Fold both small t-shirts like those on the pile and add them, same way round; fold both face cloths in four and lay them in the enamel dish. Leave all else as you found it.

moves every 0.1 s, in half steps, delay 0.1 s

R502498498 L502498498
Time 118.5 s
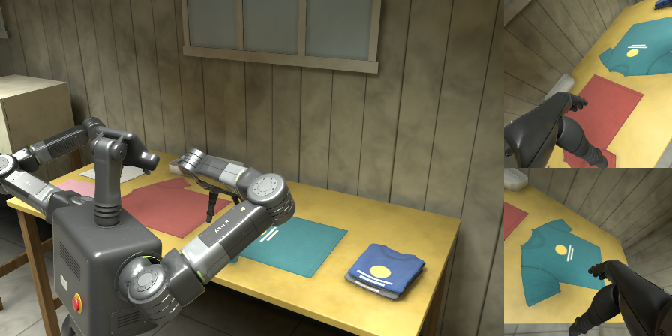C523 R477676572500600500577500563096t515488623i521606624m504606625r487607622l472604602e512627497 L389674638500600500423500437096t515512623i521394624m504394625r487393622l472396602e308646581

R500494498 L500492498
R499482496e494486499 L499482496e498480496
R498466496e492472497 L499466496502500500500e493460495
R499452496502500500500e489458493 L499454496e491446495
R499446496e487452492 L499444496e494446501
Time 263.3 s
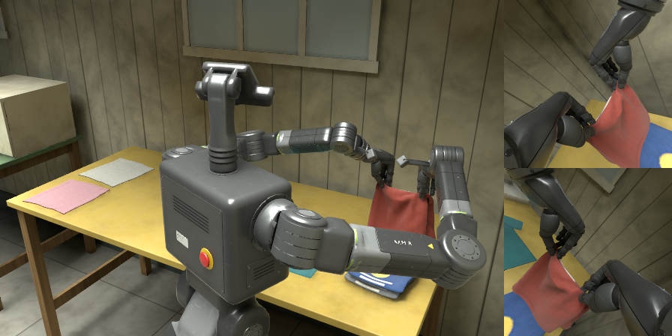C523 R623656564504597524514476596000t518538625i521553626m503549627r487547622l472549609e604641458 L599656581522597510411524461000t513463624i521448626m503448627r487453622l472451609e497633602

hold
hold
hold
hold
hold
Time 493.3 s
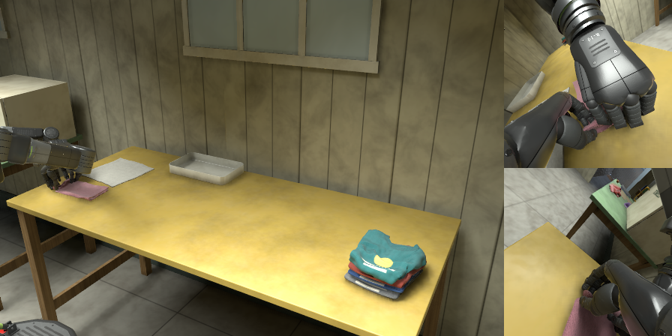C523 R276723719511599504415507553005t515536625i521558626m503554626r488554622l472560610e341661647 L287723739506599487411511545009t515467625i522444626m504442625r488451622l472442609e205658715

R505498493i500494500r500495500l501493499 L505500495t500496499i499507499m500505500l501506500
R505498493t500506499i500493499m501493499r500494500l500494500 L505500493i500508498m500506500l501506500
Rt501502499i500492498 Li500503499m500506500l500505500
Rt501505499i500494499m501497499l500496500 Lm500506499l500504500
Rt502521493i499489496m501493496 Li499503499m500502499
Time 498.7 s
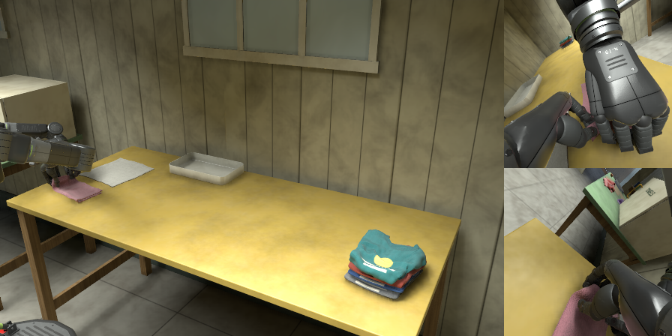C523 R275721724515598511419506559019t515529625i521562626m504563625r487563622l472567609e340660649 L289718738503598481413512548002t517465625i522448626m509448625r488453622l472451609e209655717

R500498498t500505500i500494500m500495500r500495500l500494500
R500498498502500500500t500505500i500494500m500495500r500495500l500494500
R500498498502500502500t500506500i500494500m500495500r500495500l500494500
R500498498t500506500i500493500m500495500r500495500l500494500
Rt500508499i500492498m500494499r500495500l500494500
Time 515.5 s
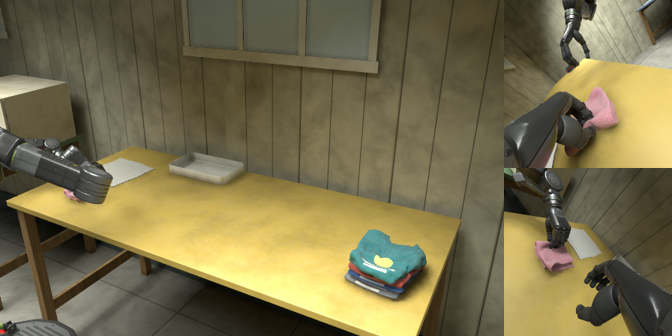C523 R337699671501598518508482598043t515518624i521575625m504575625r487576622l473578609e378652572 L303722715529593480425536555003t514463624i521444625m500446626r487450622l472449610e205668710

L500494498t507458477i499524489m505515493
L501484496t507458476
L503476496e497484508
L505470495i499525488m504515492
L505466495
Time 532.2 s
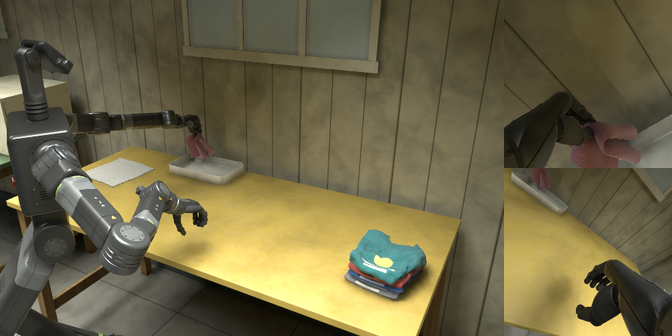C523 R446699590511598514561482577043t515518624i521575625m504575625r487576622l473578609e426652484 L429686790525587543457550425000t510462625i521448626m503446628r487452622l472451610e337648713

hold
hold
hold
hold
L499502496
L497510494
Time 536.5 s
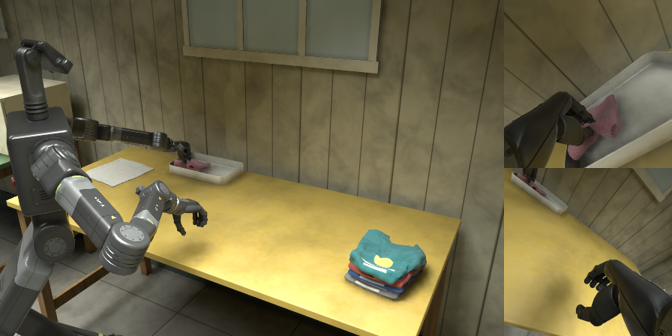C523 R446699590511598514561482577043t515518624i521575625m504575625r487576622l473578609e426652484 L416714769516595528453533418000t510463625i521449626m503446628r487452622l472451610e324654712

L495514491491500505500
L495512493493500505500
L497512492492500503500
L497512494494500503500
L498510496494500503500
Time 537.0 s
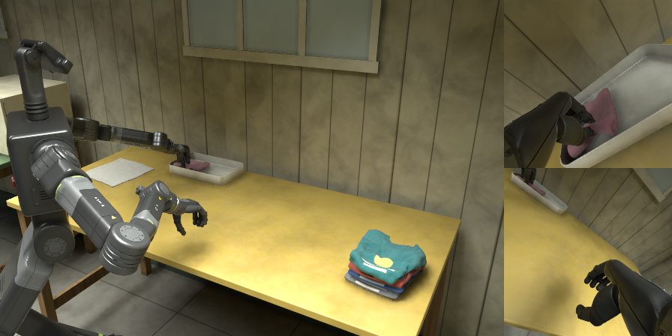C523 R446699590511598514561482577043t515518624i521575625m504575625r487576622l473578609e426652484 L415718767513597522452526416000t510463625i521449626m503446628r487452622l472451610e324655712

L499504496
hold
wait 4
L500500500
hold
hold
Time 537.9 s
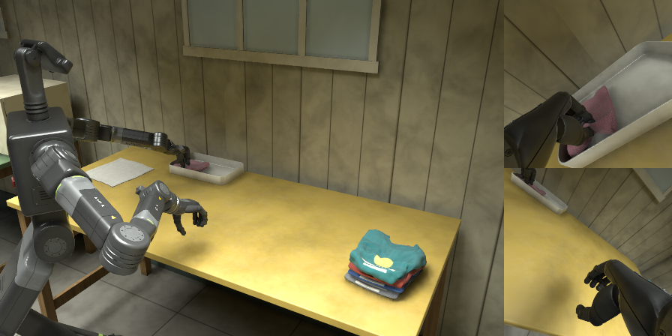C523 R446699590511598514561482577043t515518624i521575625m504575625r487576622l473578609e426652484 L415719767513597521452524416000t510463625i521449626m503447628r487452622l472451610e325655712

hold
L500496498504500499500
L498492498510500497500
L498490498513500494500
L500486498515500490500
L500486498517500490500
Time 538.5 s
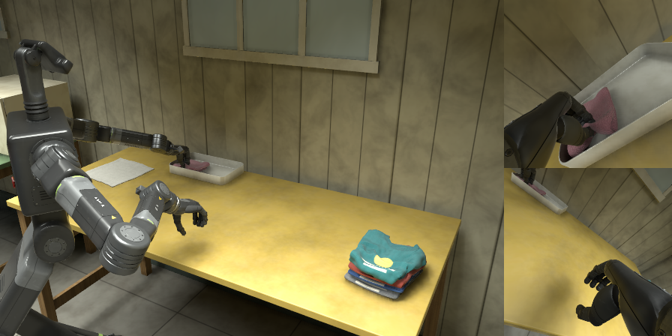C523 R446699590511598514561482577043t515518624i521575625m504575625r487576622l473578609e426652484 L415718767515595527452531418000t510463625i521449626m503446628r487452622l472451610e323656712

L500484498519500490500
L498486498521500489500
L498486498523500487500
L498486498522500485500
L499488496522500485500
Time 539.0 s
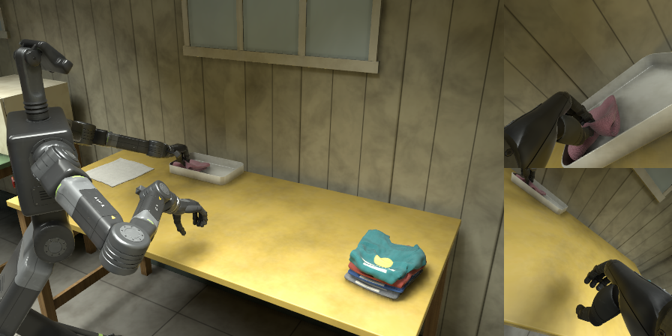C523 R446699590511598514561482577043t515518624i521575625m504575625r487576622l473578609e426652484 L415714767525587543457550425000t510462625i521448626m503446628r487452622l472451610e319659710

L499488496523500487500
L499490496523500487500
L500490498523500487500e499512494
L500494498521500489500i497525487e501512494
L500492500517500490500
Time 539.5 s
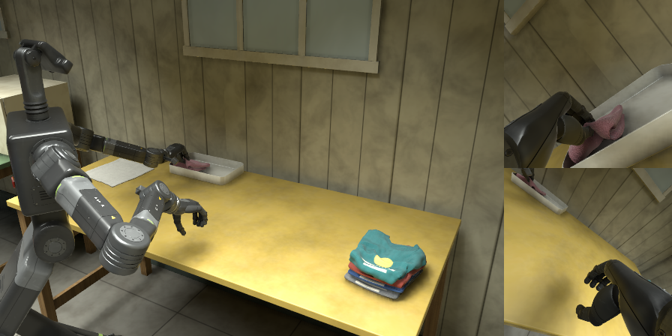C523 R446699590511598514561482577043t515518624i521575625m504575625r487576622l473578609e426652484 L415711767534574559463568436000t510462624i521448626m503446629r487452622l472451610e318663708

L500494498513500492500
hold
L500498498504500498500
hold
hold
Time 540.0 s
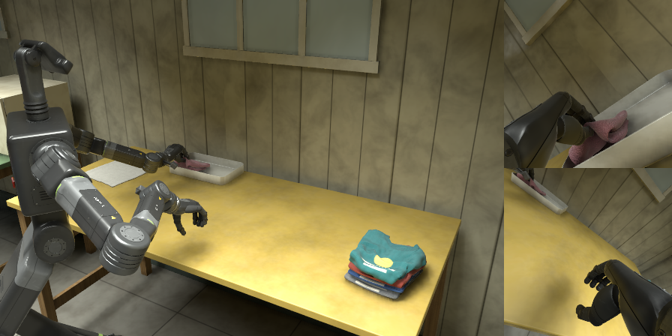C523 R446699590511598514561482577043t515518624i521575625m504575625r487576622l473578609e426652484 L415710767537567564467574442000t510461624i522448626m503445629r487452622l472451610e318665707

hold
L500500500496500502500
L502500502491500507500
L502500504487500508500
L502502504483500510500
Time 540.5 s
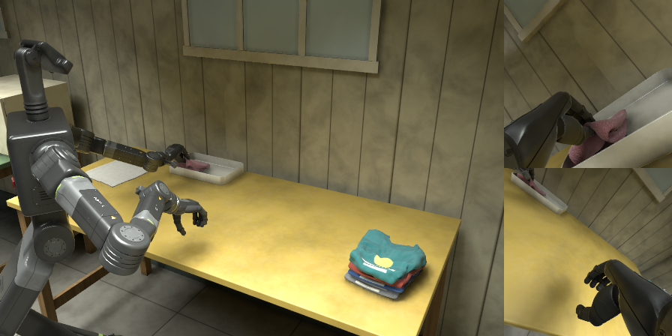C523 R446699590511598514561482577043t515518624i521575625m504575625r487576622l473578609e426652484 L416711768535572560464570438000t510462624i522448626m503446629r487452622l472451610e318664708

L503504506481500510500
L505504505481500510500
L503508506479500513500
L503508506477500513500
L503508506477500513500
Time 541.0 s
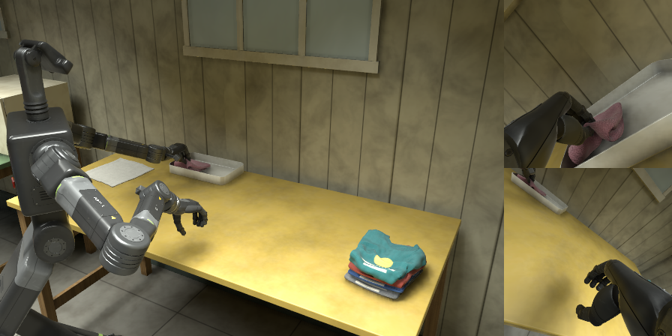C523 R446699590511598514561482577043t515518624i521575625m504575625r487576622l473578609e426652484 L416714769527584546458554427000t510462625i522448626m503446629r487452622l472451610e320660710

L505508505479500513500
L504510503481500512500
L502510504481500510500
L502510504483500510500t511454474
L502508504485500508500
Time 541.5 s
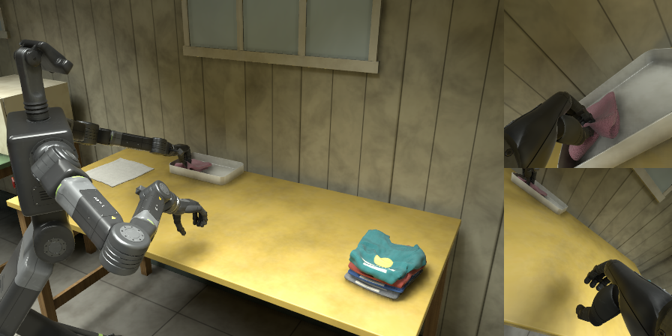C523 R446699590511598514561482577043t515518624i521575625m504575625r487576622l473578609e426652484 L417717770518593531454536419000t510462625i522449626m503446628r487452622l472451610e325657711

L500508502487500508500
L500506502489500507500t511455475i497524488
L500502500493500505500t509466483i498515492m502512492r500496500l499495500
Lt506490495i499498498m501496497r500489500l499488501
L500498500498500500500t505509499i499488499m501490497r500486500l499481501
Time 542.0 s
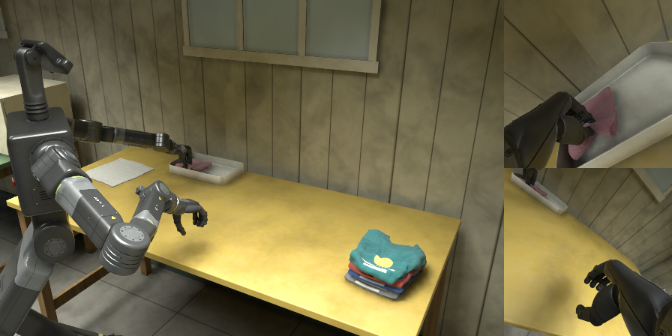C523 R446699590511598514561482577043t515518624i521575625m504575625r487576622l473578609e426652484 L417719770513596523452527417002t510462624i522446626m503443628r487448622l471446610e327656712

L500496500498500500500t506512500i499486500m501489498r500485500l500488500
L500494500498500502500t506513500i499488499m501491498l501495499
L500492498498500502500t503507500i500493500m501496499l501497499
L500492498496500502500t500501500i500499500
L502492500i501502501m500501501
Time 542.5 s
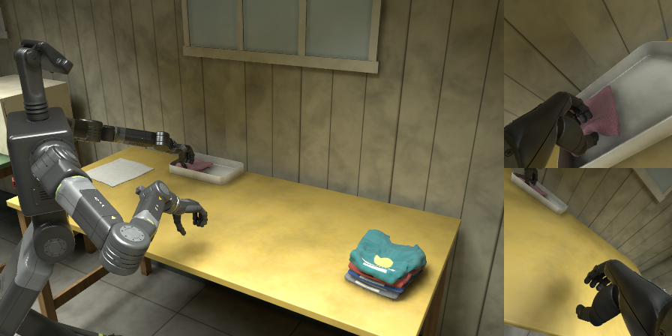C523 R446699590511598514561482577043t515518624i521575625m504575625r487576622l473578609e426652484 L417718770512597521452524416028t516475624i521431625m504432625r487433622l472432609e328655712

L502488502498500500500
L502486504496500501500t499499500
L503482508496500502500
L505480507496500502500
L505480507496500502500
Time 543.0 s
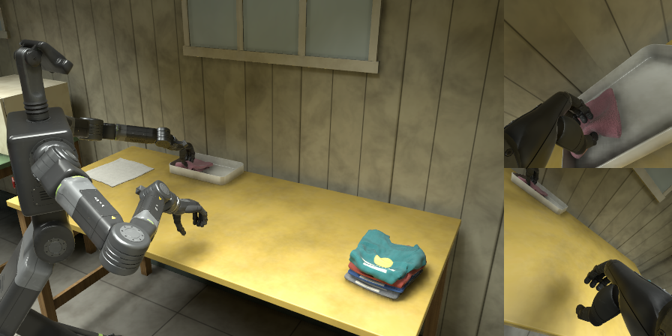C523 R446699590511598514561482577043t515518624i521575625m504575625r487576622l473578609e426652484 L418715772511598518451521415025t515473624i521434626m504433626r487433622l472432609e330654712

L503480510496500502500e511484505
L504480514496500502500
L504480514496500502500
L503486508
hold
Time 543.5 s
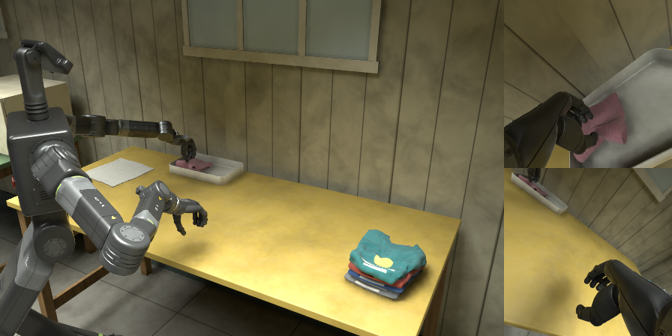C523 R446699590511598514561482577043t515518624i521575625m504575625r487576622l473578609e426652484 L419711774509598515451517415025t515473624i521434626m504433626r487433622l472432609e333651713

hold
hold
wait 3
L504502499502504498500
L506506499506506497500
L508510499508508497500
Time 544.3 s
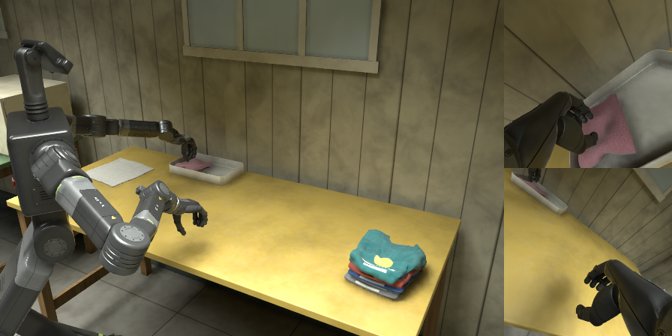C523 R446699590511598514561482577043t515518624i521575625m504575625r487576622l473578609e426652484 L420712775510598516449519416025t515473624i521434626m504433626r487433622l472432609e333651713

L510512499507508495500
L508518499505506495500
L504522498504504498500
L500522498
L500518498
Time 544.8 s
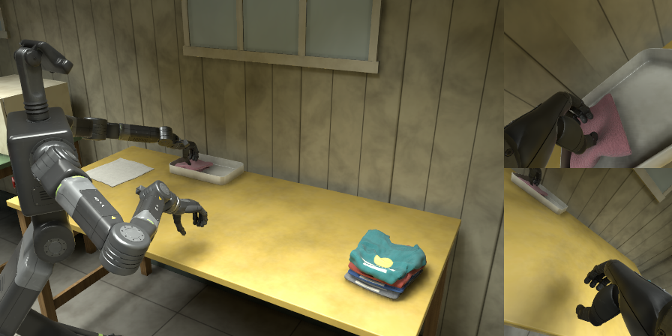C523 R446699590511598514561482577043t515518624i521575625m504575625r487576622l473578609e426652484 L421717775513597520446524419025t515473624i521434626m504433626r487433622l472432609e334654712

L498510496
L495502495
L493498495
L493498493
L493498491t500500501
